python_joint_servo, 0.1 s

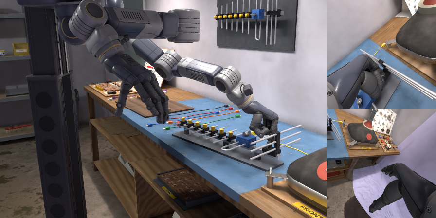R joints 5 89 86 124 -55 -105 -103, 292 -461 263, 0 0 -100, 94 -34 -1, 96, tips 15 -12 123, 21 106 124, 4 106 125, -13 107 122, -28 104 102. L joints -29 62 -40 26 5 -56 73, 640 -161 84, 4 -20 -98, -98 -21 0, 0, tips 21 -44 80, 16 -56 127, 6 -44 75, -10 -40 66, -23 -39 59. Torso joints 581. Base. Camera 412 -1166 452, -9 96 -24, 100 9 -4
right.servo_j([0.086, 1.546, 1.506, 2.167, -0.961, -1.828, -1.801])
right.gripper.move(0.096)
right.move_thumb(0.015, -0.012, 0.123)
right.move_index(0.021, 0.106, 0.124)
right.move_middle(0.004, 0.106, 0.125)
right.move_ring(-0.013, 0.107, 0.122)
right.move_little(-0.028, 0.104, 0.102)
left.servo_j([-0.508, 1.085, -0.706, 0.450, 0.085, -0.974, 1.273])
left.gripper.move(0.000)
left.move_thumb(0.021, -0.044, 0.080)
left.move_index(0.016, -0.056, 0.127)
left.move_middle(0.006, -0.044, 0.075)
left.move_ring(-0.010, -0.040, 0.066)
left.move_little(-0.023, -0.039, 0.059)
torso.move(0.581)
base.move(0.000, 0.000, 0.000)

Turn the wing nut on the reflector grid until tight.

right.servo_j([0.087, 1.546, 1.505, 2.169, -0.961, -1.829, -1.803])
left.servo_j([-0.504, 1.077, -0.707, 0.465, 0.085, -0.984, 1.272])
left.move_index(0.017, -0.047, 0.124)
left.move_middle(0.006, -0.044, 0.074)
left.move_ring(-0.010, -0.040, 0.067)
